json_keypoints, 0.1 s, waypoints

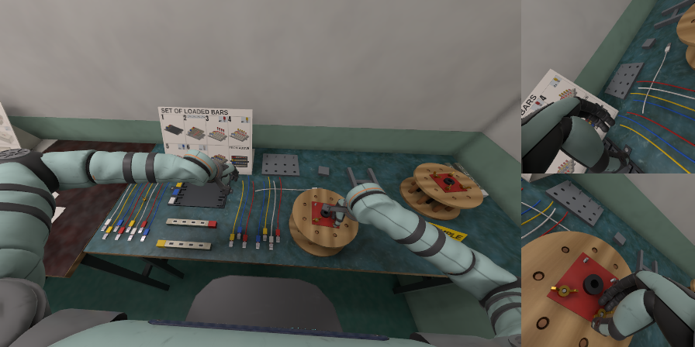R 339 -226 132, -24 9 -97, 91 -32 -25, 17, tips 13 25 104, 20 54 105, 5 55 106. L 439 130 172, 0 0 -100, -94 34 0, 40, tips 13 -13 105, 20 -65 105, 6 -66 105. Base. Head 3 49. Camera 80 4 659, 65 3 -76, 5 -100 0
{"right": {"points": [367.1, -236.7, 247.7, 321.8, -219.6, 136.3, 355.4, -231.5, 126.9], "thumb": [12.5, 24.6, 104.3], "index": [19.9, 53.6, 105.0], "middle": [5.1, 54.5, 106.0]}, "left": {"points": [439.1, 129.3, 292.3, 411.3, 139.8, 172.2, 467.6, 119.3, 172.3], "thumb": [12.7, -13.0, 104.5], "index": [20.3, -65.4, 105.3], "middle": [5.7, -65.7, 105.2]}, "base": [0.0, 0.0, 0.000], "head": [0.052, 0.848]}

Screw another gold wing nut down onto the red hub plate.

{"right": {"points": [364.4, -242.7, 247.0, 326.5, -215.3, 135.1, 353.9, -235.3, 126.4], "thumb": [12.8, 25.0, 104.2], "index": [19.9, 53.7, 105.0], "middle": [4.7, 51.8, 105.3]}, "left": {"points": [438.9, 128.6, 293.0, 410.5, 139.6, 172.9, 467.9, 118.3, 173.0], "index": [20.3, -65.5, 105.3], "middle": [5.7, -65.5, 105.2]}, "base": [-0.3, 0.7, 0.000], "head": [0.039, 0.841]}
